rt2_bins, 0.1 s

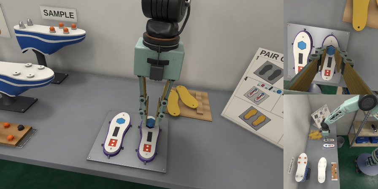R 897 -261 62, 0 0 -100, -1 -100 0, 26. Camera 444 -264 453, 82 7 -56, 13 -99 7

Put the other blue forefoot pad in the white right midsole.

0 128 128 126 128 128 128 230
